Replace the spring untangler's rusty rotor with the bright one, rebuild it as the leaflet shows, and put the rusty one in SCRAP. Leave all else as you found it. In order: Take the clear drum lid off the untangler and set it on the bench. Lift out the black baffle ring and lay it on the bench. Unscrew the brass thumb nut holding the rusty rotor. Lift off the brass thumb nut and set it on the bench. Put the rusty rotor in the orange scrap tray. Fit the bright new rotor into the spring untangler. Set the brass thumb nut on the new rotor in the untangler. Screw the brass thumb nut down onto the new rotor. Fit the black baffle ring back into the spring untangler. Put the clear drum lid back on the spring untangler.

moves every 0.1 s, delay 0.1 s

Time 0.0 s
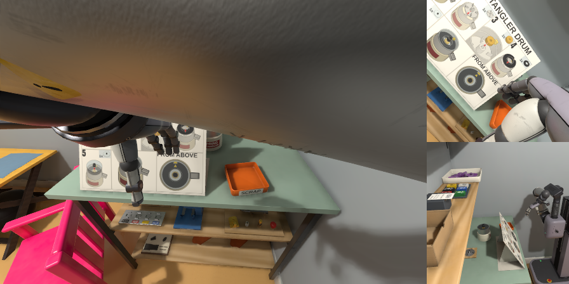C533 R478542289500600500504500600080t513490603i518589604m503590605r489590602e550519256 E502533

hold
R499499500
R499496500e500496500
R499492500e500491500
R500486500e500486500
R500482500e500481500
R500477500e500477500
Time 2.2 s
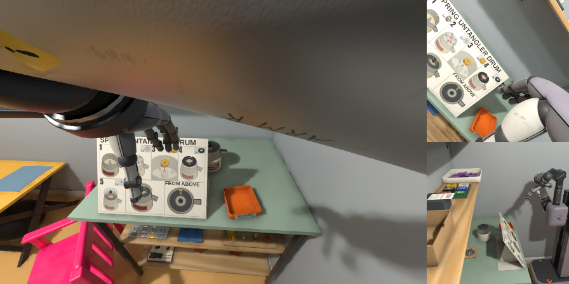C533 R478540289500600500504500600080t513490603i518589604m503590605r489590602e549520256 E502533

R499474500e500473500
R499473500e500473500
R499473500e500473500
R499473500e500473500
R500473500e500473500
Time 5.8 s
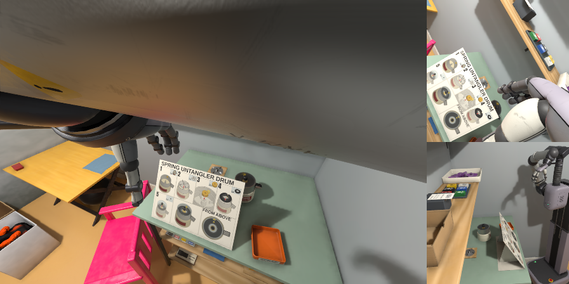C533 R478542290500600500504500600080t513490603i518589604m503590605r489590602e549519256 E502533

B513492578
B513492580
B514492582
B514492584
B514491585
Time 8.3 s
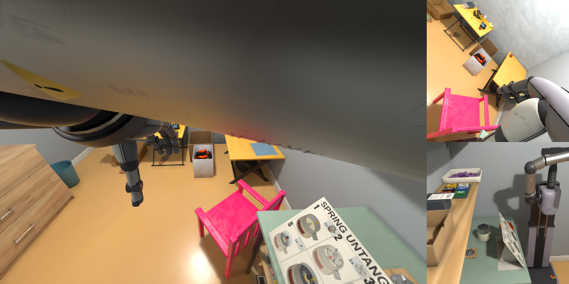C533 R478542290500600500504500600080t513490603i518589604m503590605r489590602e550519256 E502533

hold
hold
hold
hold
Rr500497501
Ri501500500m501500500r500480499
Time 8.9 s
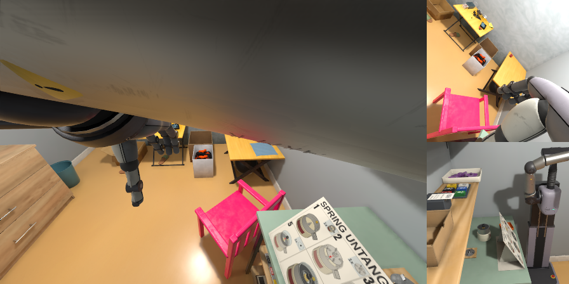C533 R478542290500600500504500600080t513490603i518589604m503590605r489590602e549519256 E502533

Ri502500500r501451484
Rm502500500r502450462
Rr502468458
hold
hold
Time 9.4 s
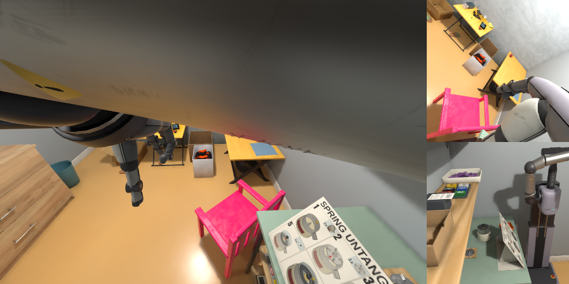C533 R478542290500600500504500600080t513490603i520589604m505590605r491534564e549519256 E502533

Rr500500495
R500503503500501500500t500501500i500499500m500499500r500501496
R500511512501503499500
R502522524502507498500t500501500i500497501r500500499
R505534535504511496500t500502501i500499501m500498500
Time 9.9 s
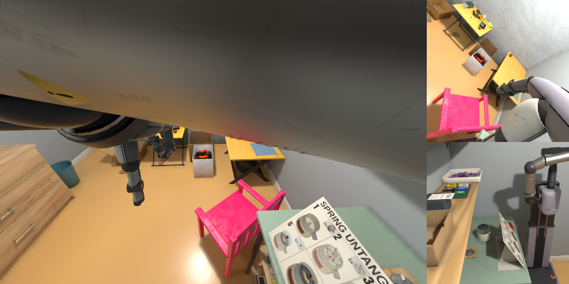C533 R478544292500600500506500600080t513491603i520588604m505589605r491534555e549520257 E502533

R509544541505514494500t500503501i500498501m500496500
R513551542507516493500
R517554540509516492500t500504501i500497500m500499500
R520555536512516491500t500518503i500493502m500493501r500500499
R523556533514516491500t500503500i500498500m500497500r501500500
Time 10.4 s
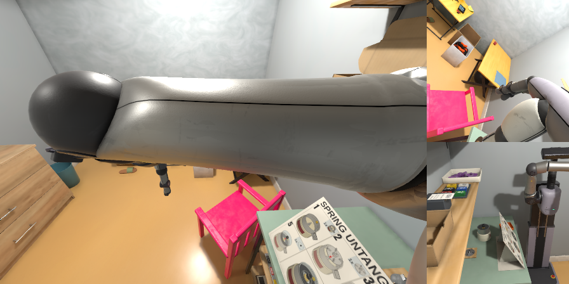C533 R483562308510599508526490596077t513495605i519583606m505585605r491534555e546522262 E502533

R527556529516516491500i500501499r501500500
R530556527517515491500t500495498i500503498m500499499r500500501
R534556524518513491500i501503498m500499500
R537555523519512492500t500501500i501503498m500497500
R540553521521511493500i501503498m500498500
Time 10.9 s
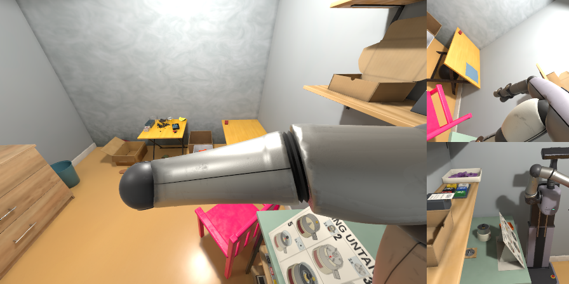C533 R496586320526593526542465583069t513498604i520579607m505581605r492534556e539523266 E502533

R544550519522509494500t500512501i500503499m500495500r500500499
R547548517523507495500t500501500i500508498m500499500
R551545515523505495500t500501499i500499498m500498500
R555541514523503496500t500505500i500500499m500495500
R559535513523500497500t500499500i500504499m500499500
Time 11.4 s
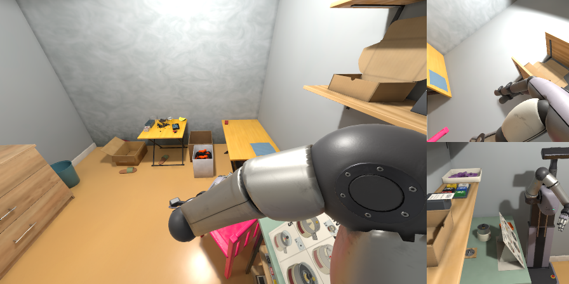C533 R513604328537580547547440565064t513503605i520582606m505577605r492534555e532528272 E502533

R562529512523497497500t500501500i500498499m500499500
R565521510523494497500t500500499i500494499m500499500
R567512509521491497500t500508500i500498501m500495500
R569503508519488496500t499500500i500504500m500499500
R569492506517486495500t500501500i500498499m500498500
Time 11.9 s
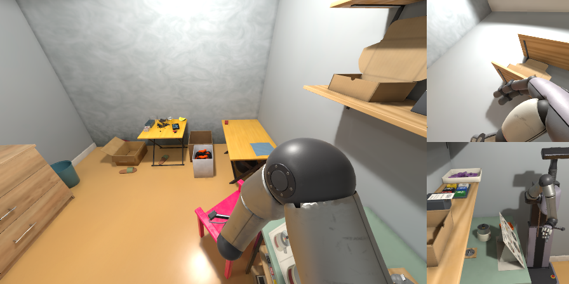C533 R542615335537557574540419542056t513508605i520580607m505572605r492534555e530539283 E502533

R567482504515484494500t500501500i500494499m500498500
R564472501512484493500t500502500
R560464499509484491500t500503500i500493499m500497500
R556457496507484489500t501515498i500496500m500492499r500500499
R552452493504485488500t500499500i500501500m500499500r500501500
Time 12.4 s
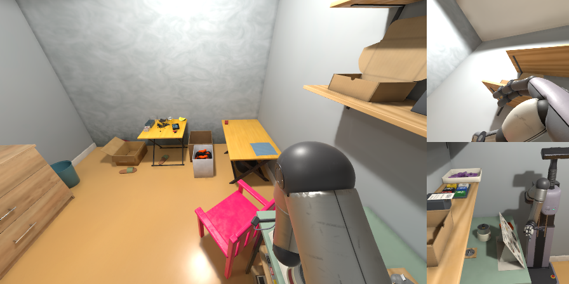C533 R568605337523538590523409533048t513510605i520572606m505569605r492534555e536540285 E502533

R548449488501487487500t500499500i500496500m500499500r500500501
R543449484498489487500t500511498i500491499m500494499r500500499
R535455481496492488500t500499500i500501500m500499500r500499500
R526464482495494491500t500499500i500498500
R515478487496497494500t500494501m500502501r500500501
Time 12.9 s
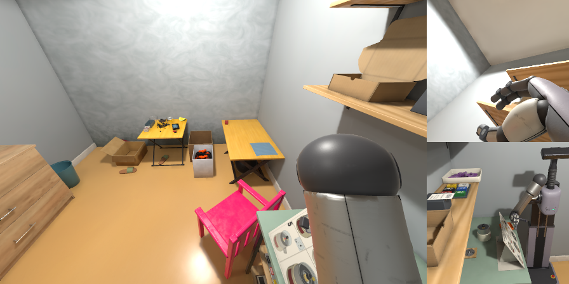C533 R586586332513536592501407536037t513517604i520569606m505564605r492533555e539533279 E502533

hold
hold
hold
hold
hold
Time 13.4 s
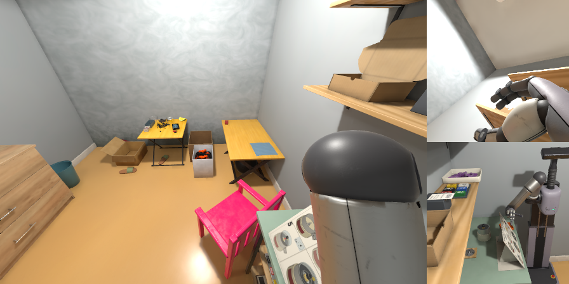C533 R589582330513538592497408539040t513513605i520566605m505565605r492534555e538532278 E502533

hold
R497499500
hold
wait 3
R506491490497499498500i500499500
R514485479492499495500t500501500e502487485
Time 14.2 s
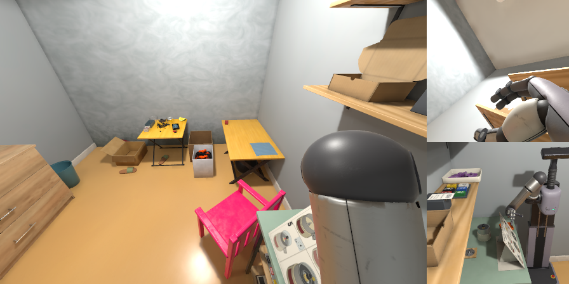C533 R589582329513539591496408539040t513513605i520566605m505565605r492534555e538532278 E502533

R522483462486500494500e502484481
R528487450481501494500
R529496442479503496500
R529506440478505498500m500499500
R528516440478507500500
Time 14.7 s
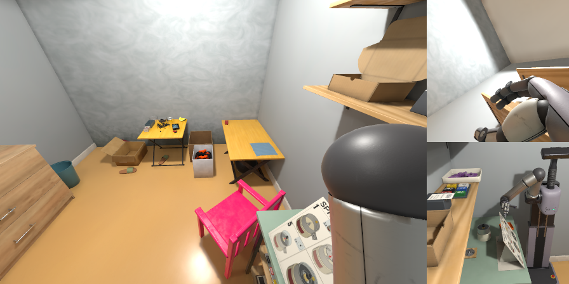C533 R600579310518558579491421560039t513514605i520565605m505565605r492534555e540527272 E502533

R527523442479508501500i500499500
R527528443480508503500e530501497
R526531445481508504500t500502500m500499500e536499491
R527533446482508505500t500501500
R526534447482508505500t500501500i500499500
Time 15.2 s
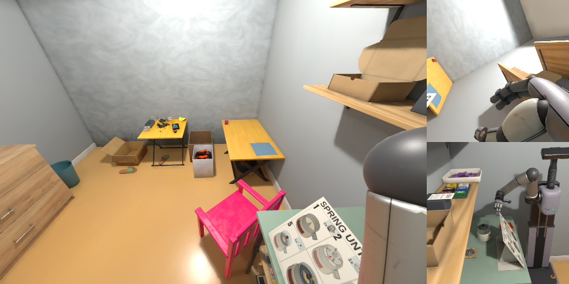C533 R612591286522579558502441580037t513515605i520564606m505564605r492534555e552527270 E502533

R527536448483507506500
R527537449483507507500
R528539449484507507500
R529539450484508507500
R529539450485508508500
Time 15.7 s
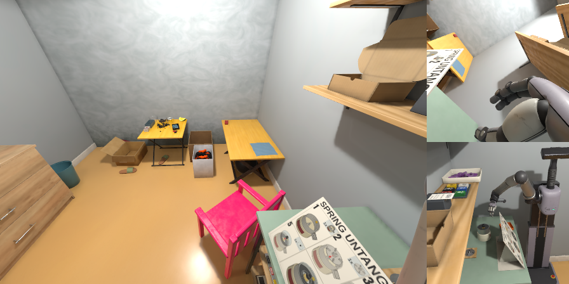C533 R623607264519592536515461591036t513515605i520564606m505564605r492534555e571534269 E502533

R530539451485507508500t500501500
R530540452485507509500
R530541452485507509500i500499500m500499500
R531541452485507509500
R530540454485506509500
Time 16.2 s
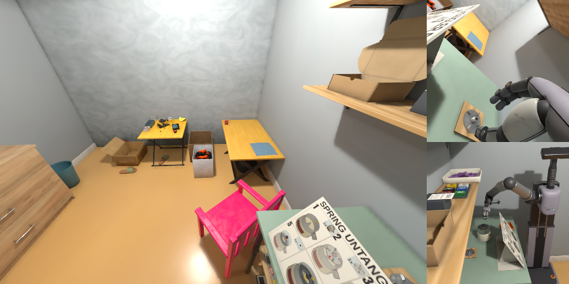C533 R636624243509599514528484595035t513515605i520563606m505563605r492534555e589546263 E502533

R527535459487505508500
R522528467489504507500
R514518479
hold
hold
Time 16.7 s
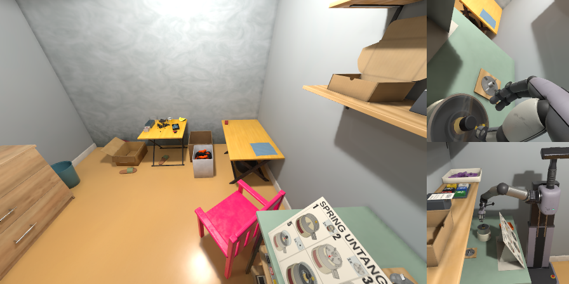C533 R644635231500600501533499594034t513516605i520563606m505563605r492534555e598556257 E502533

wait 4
R499499501
hold
hold
E494501
E476505
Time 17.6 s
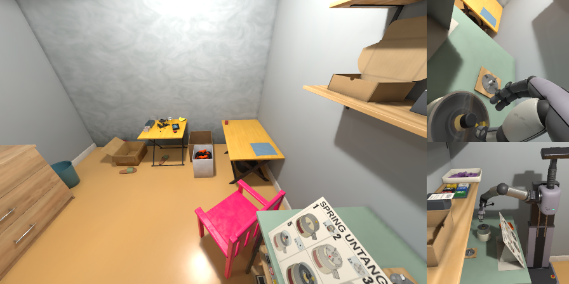C533 R644635231500600500533500594034t513516605i520563606m505563605r492534555e598556258 E502533

E448511
E416518
E386524
E362529
E346532
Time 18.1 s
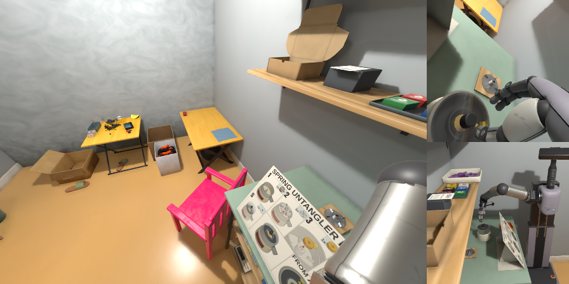C539 R628633294500600500489499599034t513516605i520563606m505563605r492534555e576554297 E476539

E338534
R499499500 E340534
E351532
E370528
E396522
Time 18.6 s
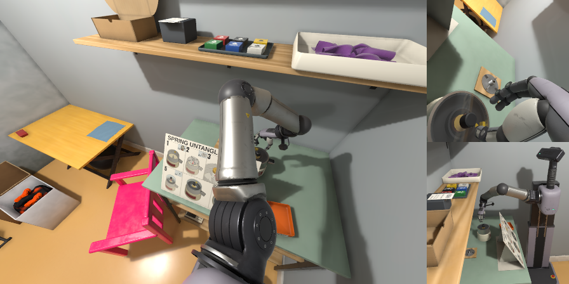C549 R539629368500600500419499559034t513516605i520563606m505563605r492534555e500550332 E429549

E428515
hold
hold
hold
hold
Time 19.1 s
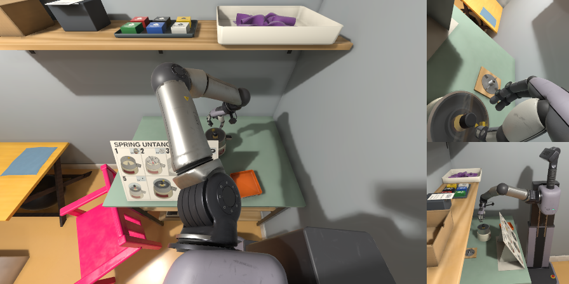C552 R504628374499600500407499537034t513516605i520563606m505563605r492534555e475549329 E414552

hold
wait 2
R499505499t500501500
R499511498500500499500i500499500m500499500
R498518498
R498522498
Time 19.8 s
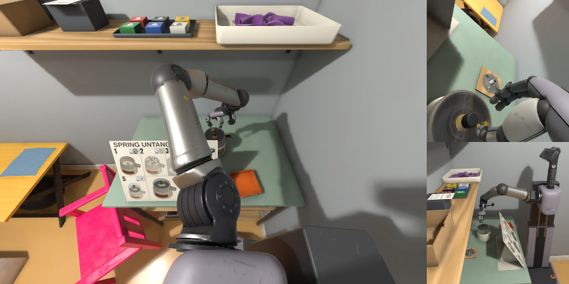C552 R503631373500600500407500537033t513516605i520562605m505562605r492534555e475550329 E414552

R498522498
R499520499i500499500
R499517499t500506499i500497499m500497499
R499515499t500503500i500498500m500498500
R500510499t500508498i500496499m500496499r500500499
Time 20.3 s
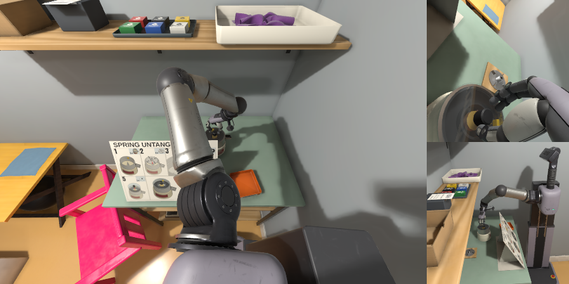C552 R503640373500600500407500537027t513520604i519560605m505560605r492534555e477553331 E414552

R500505499t500499500i500501500m500501500r500501500
Ri500501500m500501500r500500501
Rt499501501i500498501m500497501r500500501
Rt500510500i500490500m500489500
Ri500489500m500489500
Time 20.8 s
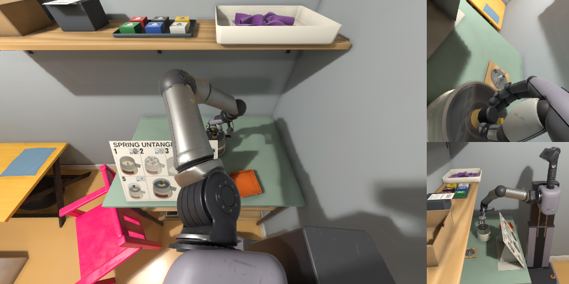C552 R503641373500600500407500537020t513523604i520556606m505556605r492534556e478554332 E414552

Rt500506499i500497499m500498499r500500499
Rt501512496i499496498m500497497r500500497
Rt502520492i499493496m500493495
Ri499491497
Rt502519493i498489497m499490497r500500498
